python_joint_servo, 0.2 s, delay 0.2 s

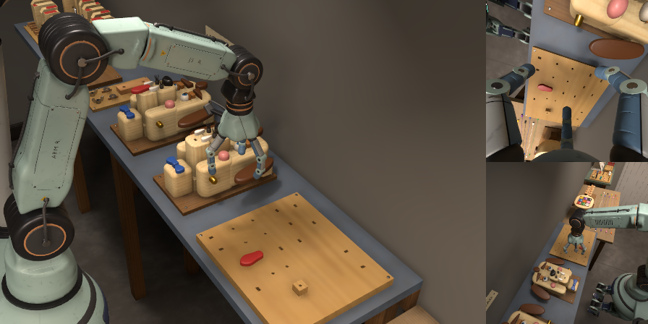R joints -3 6 101 0 66 7, 429 26 173, 0 1 -100, 100 -6 -1, 99, tips 0 -62 147, 48 28 147, -47 27 147. Torso joints 275. Base. Camera -16 -933 957, 35 73 -59, 91 -42 2
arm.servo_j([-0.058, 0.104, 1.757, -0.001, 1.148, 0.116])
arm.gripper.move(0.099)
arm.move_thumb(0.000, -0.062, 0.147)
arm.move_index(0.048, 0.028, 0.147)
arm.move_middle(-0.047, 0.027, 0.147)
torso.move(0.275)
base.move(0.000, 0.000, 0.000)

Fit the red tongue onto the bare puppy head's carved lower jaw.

arm.servo_j([0.070, 0.093, 1.832, 0.011, 1.087, -0.075])
arm.gripper.move(0.068)
arm.move_thumb(0.000, -0.049, 0.147)
arm.move_index(0.032, 0.018, 0.139)
arm.move_middle(-0.031, 0.018, 0.138)
